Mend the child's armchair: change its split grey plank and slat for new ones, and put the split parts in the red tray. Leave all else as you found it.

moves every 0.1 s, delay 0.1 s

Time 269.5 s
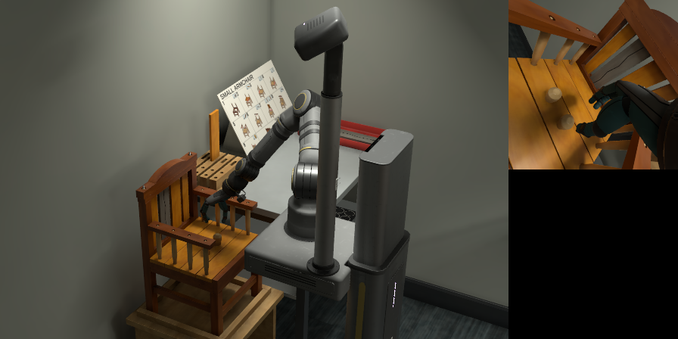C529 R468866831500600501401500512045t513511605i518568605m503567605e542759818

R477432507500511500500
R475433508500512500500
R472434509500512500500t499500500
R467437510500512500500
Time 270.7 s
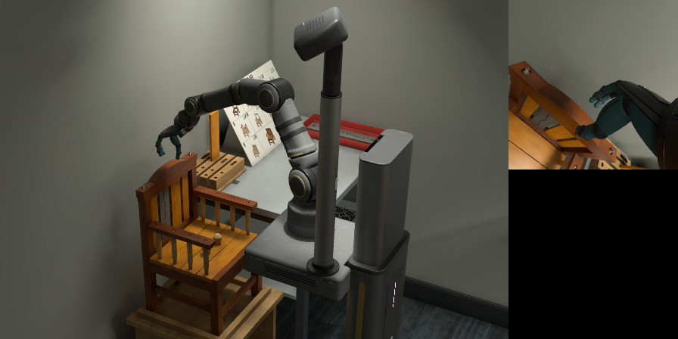C529 R430815842501600500412501547048t512509604i518569605m503569605e514740790

R499531501
R500531500
R500528500
R501518500
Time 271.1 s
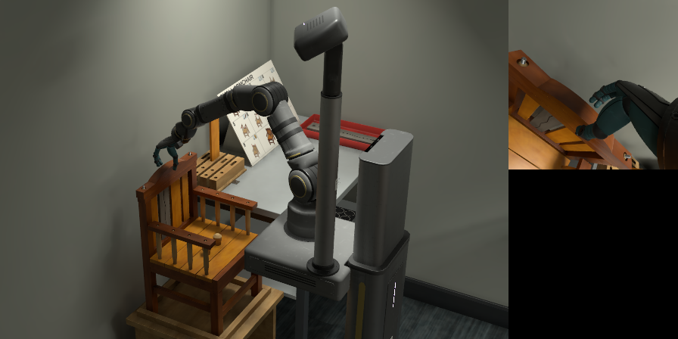C529 R429825843500600500413500549048t512509604i518569605m503569605e511744792

R501509500
hold
hold
hold
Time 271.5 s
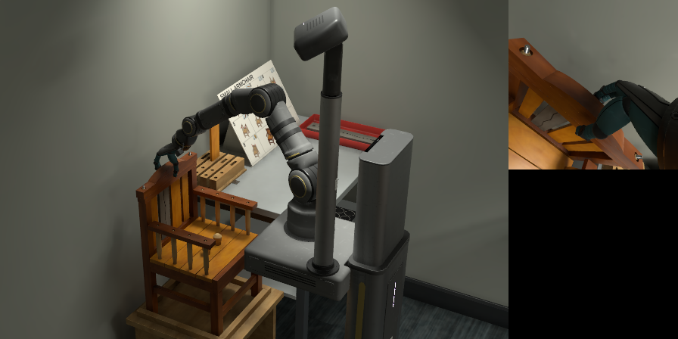C529 R429830842500600500413500549048t512509604i518569605m503569605e510745794

Rt500506500i499495500m500495500
hold
Ri500495500m500495500
Rt500504500i500495500m500495500
Rt500504500i500495500m500495500
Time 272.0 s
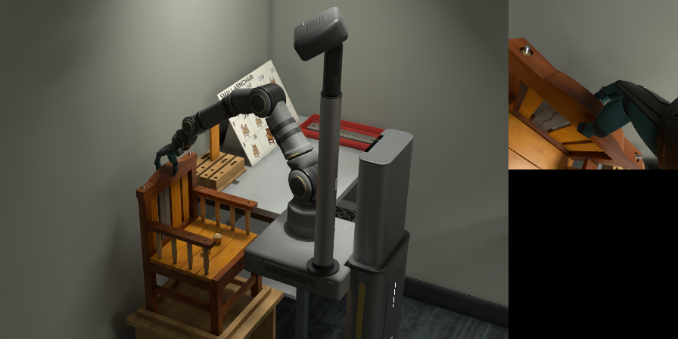C529 R429830842500600500413500549038t513514604i518564605m503564605e510745794

Ri500495500m500495500
Rt500504500i500495500m500495500
Ri500495500m500495500
Rt500504500i500500501m500499500
Ri500498499m500498499
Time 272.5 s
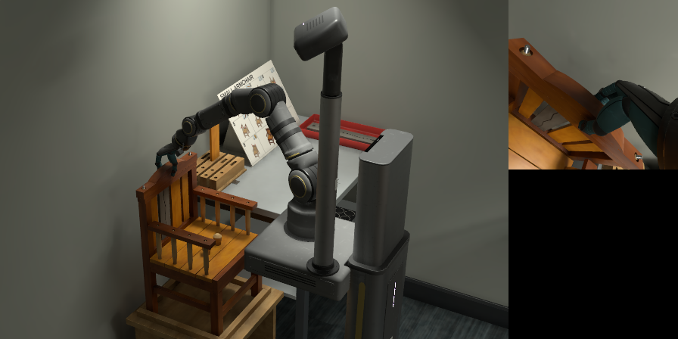C529 R429830842500600500413500549028t513518604i518558605m503558606e510745794

Rt501511498i500493498m500496498
Rt502518495i500488496m500493497
Rt502519494i499487496
Rt502520494i499487496m500492497
R499499501500500499500m500492498
R499498501
R499497501
R499496500
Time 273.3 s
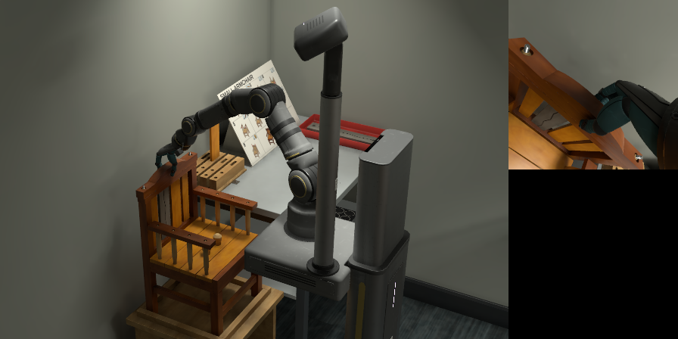C529 R429830843501600500413501549025t513520604i517557605m503558605e509745793

R499496500
R499496500
R500496501
R500496502
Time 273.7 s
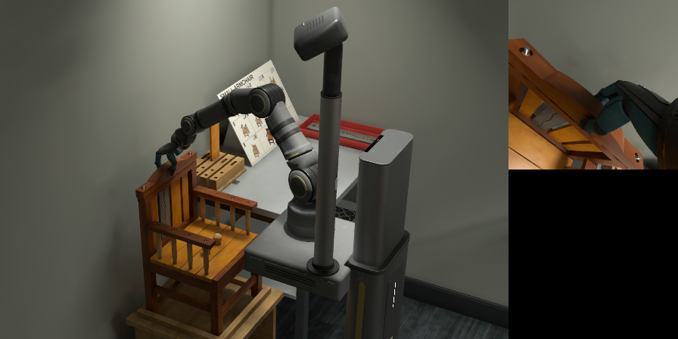C529 R429830842501600500413501549025t513520604i517557605m503557605e509745793

R501496502
R501496501
R501496500
R500496500
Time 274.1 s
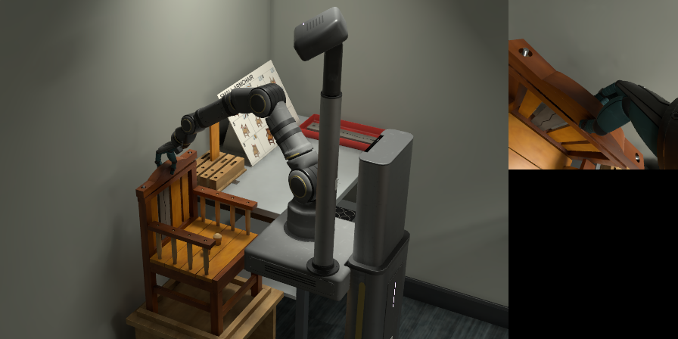C529 R429829843501600500413501549025t513520604i517557605m503557605e510745793

hold
hold
hold
R500498500499500501500
R499498500
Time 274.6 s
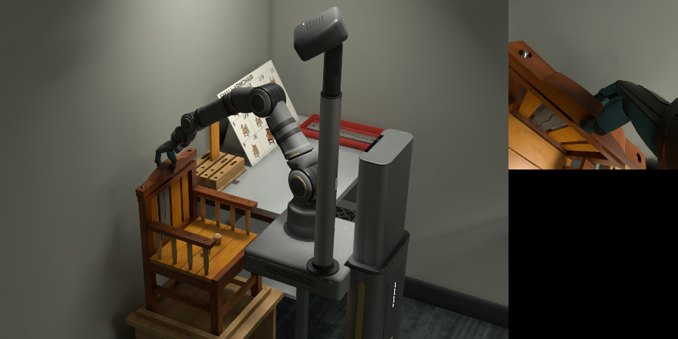C529 R429828843501600500413501549025t513520604i517557605m503557605e510744793

R500497501499500501500
R500497502
R501496502
R501496501
